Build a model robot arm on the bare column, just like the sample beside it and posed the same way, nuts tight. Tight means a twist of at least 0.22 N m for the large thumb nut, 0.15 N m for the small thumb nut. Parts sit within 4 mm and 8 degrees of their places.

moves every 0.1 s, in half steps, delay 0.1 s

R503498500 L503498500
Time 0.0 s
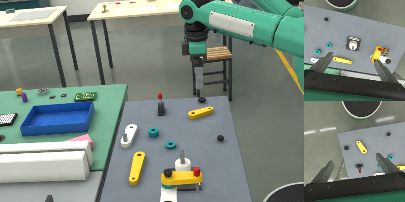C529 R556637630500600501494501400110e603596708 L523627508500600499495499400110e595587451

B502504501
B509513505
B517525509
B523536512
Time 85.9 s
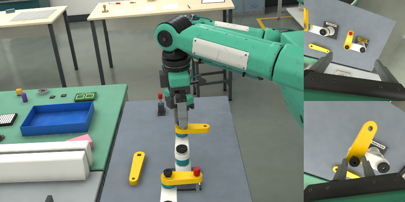C529 R509684536500600501552501414025e531623626 L505627459500600500504500400110e582587409

hold
R503498503499528501500
R503498503499576501500e503488500
R503498503500606500500
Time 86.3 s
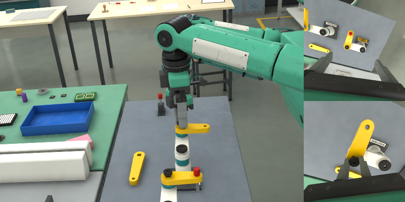C529 R509684536500600500527501404025e532622626 L505628459500600500504500400110e582587409

R503498503500616500500
R503498503500618500500e504480496
R503498503500616500500
R501498501500618500500
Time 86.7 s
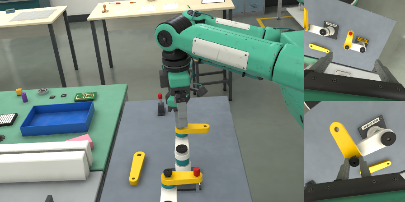C529 R509684536500600501442501418025e533617625 L505628459500600500504500400110e582587409

R501498501500618500500e504478490
R501498501500618500500
R501498501500618500500
R501498501500616500500e506476489
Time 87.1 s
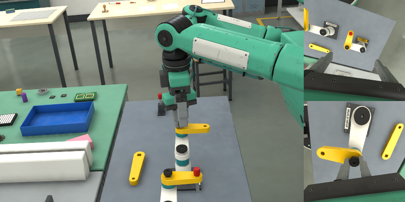C529 R509684536500600501400500494025e534612624 L505627459500600500504500400110e582587409

R501498501500618500500
R501498501500618500500
R501498501500616500500e509472486
R500498500500618500500
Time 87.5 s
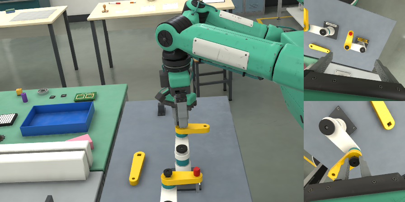C529 R509684536501600501433500574025e536606622 L505627459500600500504500400110e582587409

R500498500500618500500
R500498500500618500500
R500498500500618500500e513466482
R500498500500618500500
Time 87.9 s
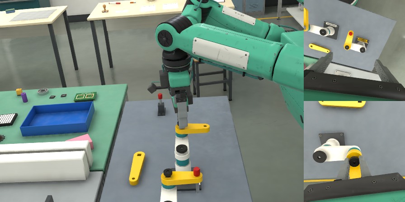C529 R509684536501600501516499599025e539599619 L505627460500600500504500400110e582587409

R500498500500618500500
R499498501500618500500
R499498501500616500500e519460471
R500498503501590501500
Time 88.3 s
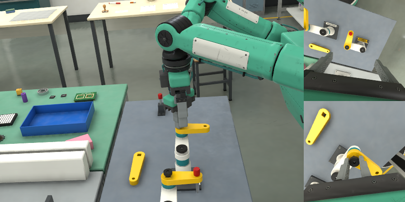C529 R509684536501600500587499549025e543590614 L505627460500600500504500400110e582587409

R500498503501544501500
hold
hold
hold
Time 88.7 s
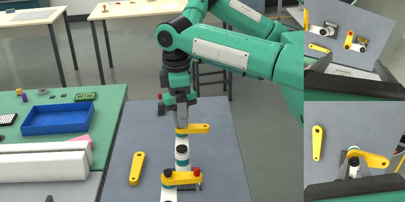C529 R509684536501600500595499530025e544588612 L505628459500600500504500400110e582587409

R500498503500498500512
hold
hold
hold
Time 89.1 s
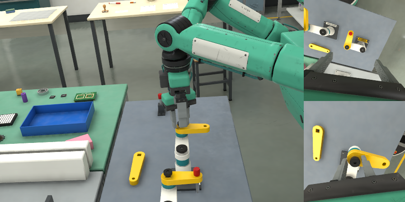C529 R509684536501600500595499531037e544588612 L505628459500600500504500400110e582587409

R504498501500472500500
R503498500500426500500
R501500501500394500500
R503500503500384500500
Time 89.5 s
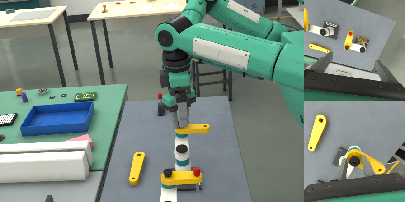C529 R509684536501600501569499572037e541593616 L505627459500600500504500400110e582587409

R503498503500384500500
R503498503500384500500e483538517
R503498503499382501500
R503500503499382501500
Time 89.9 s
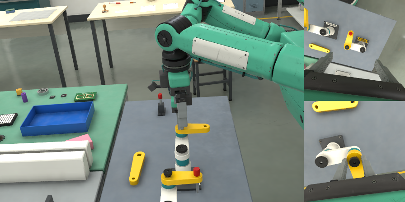C529 R509684536500600501477499597037e538601620 L505627459500600500504500400110e582587409

R501500501500384500500e487534510
R501498501500382500500
R501498501500382500500
R503498503500382500500e490530507
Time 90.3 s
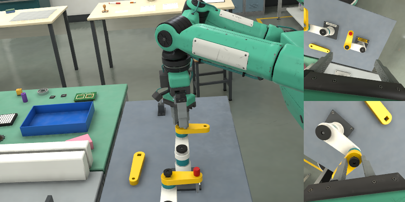C529 R509684536500600501415500552037e535609623 L505628459500600500504500400110e582587409

R503500503500382500500
R503500503500384500500
R501498501500384500500e491526503
R501498501500384500500
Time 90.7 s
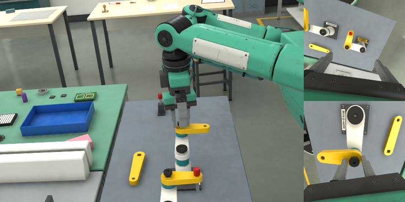C529 R509684536500600501411500455037e533614624 L505627459500600500504500400110e582587409

R501498501500382500500
R504500501499384499500e494522503
R503500503500384500500
R501498501500382500500
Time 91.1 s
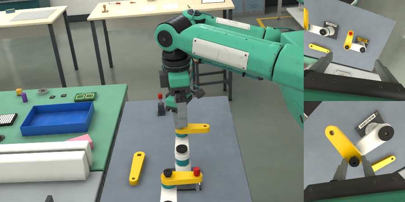C529 R509684536500600501467501405037e532619625 L505628459500600500504500400110e582587409

R501498501500382500500
R501498501500384500500e496518501
R503500503500408500500
R503498503500456500500
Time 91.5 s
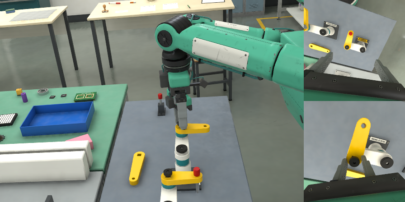C529 R509684536500600500550500414037e531623626 L505627459500600500504500400110e582587409

hold
hold
R501498501500500500463
hold
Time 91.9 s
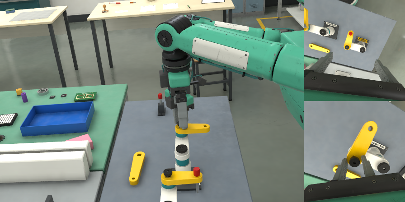C529 R509684536500600501551500414030e531623626 L505627459500600500504500400110e582587409

hold
hold
R503498503500510500500
R503498503500550500500
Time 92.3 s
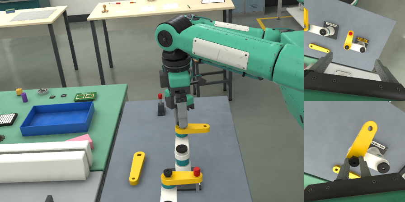C529 R509684536500600500549500413024e531623626 L505627459500600500504500400110e582587409

R503498503500594500500
R503498503500614500500e503482494
R503498503500616500500
R501498501501618501500
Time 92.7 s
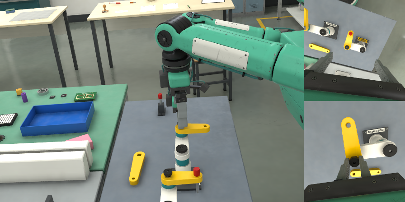C529 R509684536500600500472500404024e532620626 L505627459500600500504500400110e582587409

R501498501501618501500e504478493
R501498501500618500500
R501498501500616500500
R501498501500618500500e506476492
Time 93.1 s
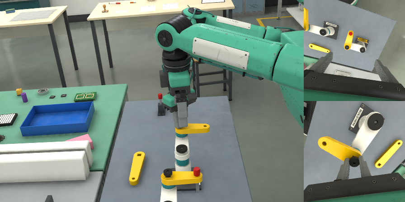C529 R509684536500600501408500461024e533615625 L505627459500600500504500400110e582587409

R501498501500618500500
R501498501500618500500
R501498501500618500500e507474487
R501498501500618500500
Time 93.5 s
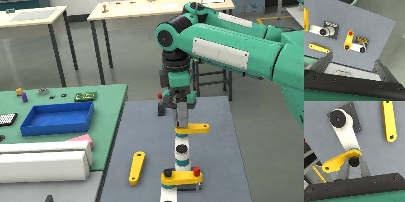C529 R509684536500600501412500548024e535609623 L505627460500600500504500400110e582587409

R501498501500618500500
R501498501500618500500
R501498501500618500500e510468482
R500498500500618500500
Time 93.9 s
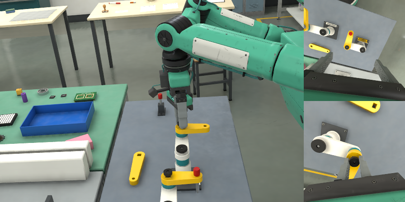C529 R509684536501600501483499599024e537602620 L505627460500600500504500400110e582587409

R500498500500616500500
R500498500500618500500
R500498500500618500500e516462476
R500498500500618500500
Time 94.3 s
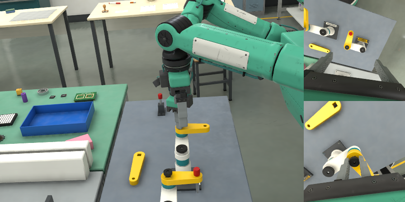C529 R509685536501600500566499575024e541594616 L505627460500600500504500400110e582587409

R501498501500610500500
R500498503500566500500
R500498503500524500500
hold
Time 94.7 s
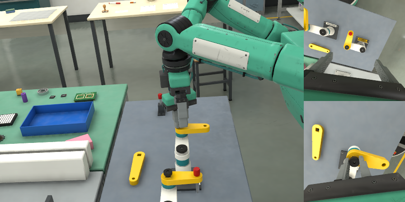C529 R509685536501600500595499531024e543589613 L505628459500600500504500400110e582587409

hold
R501498501500498500513
hold
R501498501
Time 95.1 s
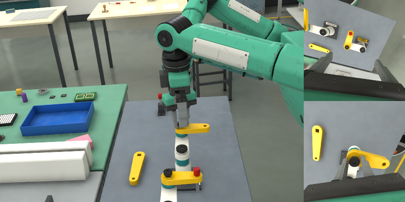C529 R509685536501600500595499531037e543589613 L505628459500600500504500400110e582587409

hold
R503498503500492500500
R503498503500450500500
R501498501500406500500
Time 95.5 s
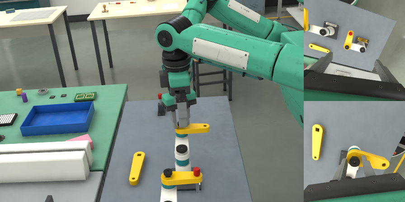C529 R509684536501600500584499555037e542591614 L505627459500600500504500400110e582587409

R501500501500386500500
R503500503500384500500e481538518
R503498503499382501500
R503498503499382501500
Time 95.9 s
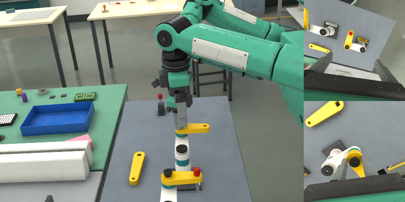C529 R509684536501600501521499598037e538599619 L505628459500600500504500400110e582587409

R503498503500384500500
R503498503500384500500e489532508
R501500501500382500500
R503500500500382500500
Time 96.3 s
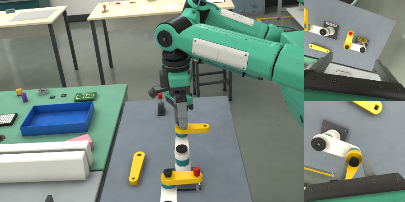C529 R509685536501600501437500578037e536606622 L505628459500600500504500400110e582587409

R503498503500382500500e489530508
R503498503500382500500
R501498501499382499500
R501500501500384500500e493528507
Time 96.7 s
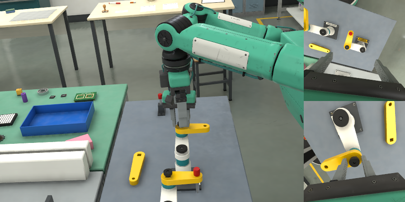C529 R509684536500600501400501499037e534613624 L505627459500600500504500400110e582587409

R503500503499382501500
R503498503500382500500e494522506
R501498501500384500500
R501498501500384500500
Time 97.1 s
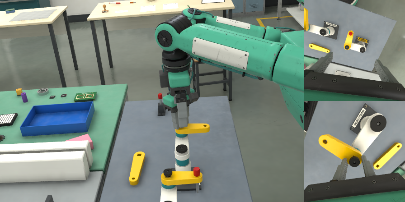C529 R509684536500600501438500421037e532618625 L505627459500600500504500400110e582587409

R503500503500382500500e494524503
R501498501500390500500
R501498501500432500500
R503500503500478500500
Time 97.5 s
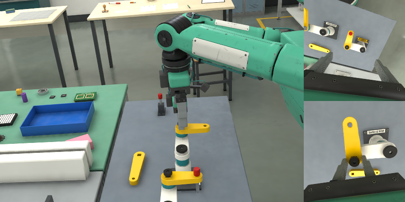C529 R509684536500600501507501400037e532622626 L505628459500600500504500400110e582587409

R503498503500496500500
hold
hold
R501498501500500500463
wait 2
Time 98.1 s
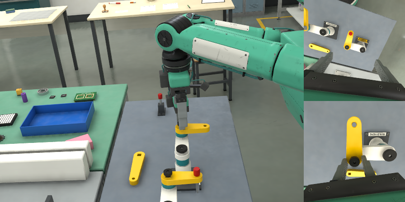C529 R509684536500600501509501400037e532622626 L505627459500600500504500400110e582587409

hold
hold
hold
hold
hold
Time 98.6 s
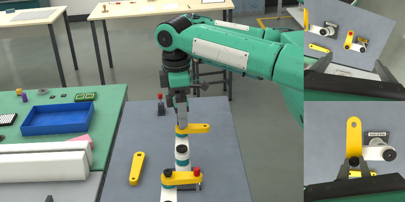C529 R509684536500600501509501400025e532622626 L505628459500600500504500400110e582587409

R503498503500508500500
R503498503500548500500
R503498503500588500500e503484494
R503498503500606500500
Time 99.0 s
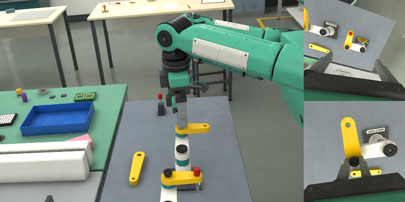C529 R509684536500600501474501403025e532620625 L505628459500600500504500400110e582587409

R503498503500608500500
R501498501500610500500
R501498501500612500500e504478490
R501498501500610500500
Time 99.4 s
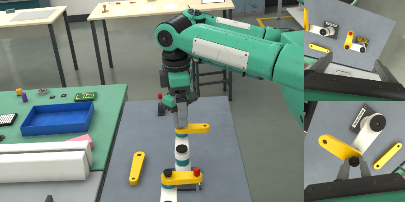C529 R509684536500600501411501454025e533616625 L505627460500600500504500400110e582587409

R501498501500610500500
R501498501500610500500
R501498501500608500500e506474489
R501498501500610500500
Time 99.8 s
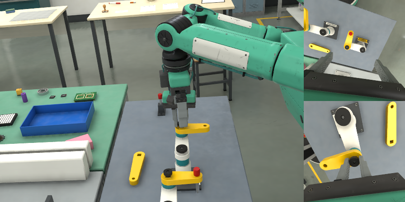C529 R509685536500600501407500536025e535610623 L505627460500600500504500400110e582587409

R500498500500610500500
R500498500500610500500
R500498500500610500500e509472486
R500498500500610500500
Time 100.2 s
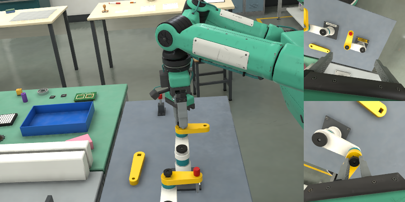C529 R509685536501600501464500593025e536604621 L505627460500600500504500400110e582587409

R500498500500610500500
R499498501500610500500
R499498501500610500500e513468479
R499498501500610500500
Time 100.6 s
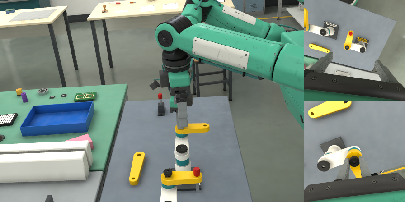C529 R509685536501600500545499589025e539597618 L505627459500600500504500400110e582587409

R499498501500606500500
R499498501500592500500
R501498501501578501500
R501498499500560500500
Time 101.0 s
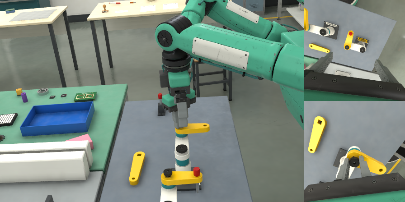C529 R509685536501600500592499539025e542591614 L505627460500600500504500400110e582587409

R500498500500546500500
R500498500500526500500
R500498500499510501500
hold
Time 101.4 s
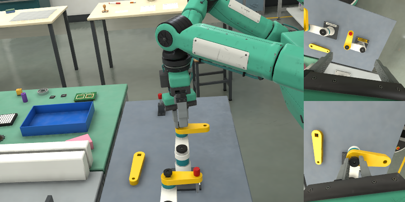C529 R509685536501600501598499519024e543589613 L505627459500600500504500400110e582587409

hold
R501498501500500500519
hold
R501498501
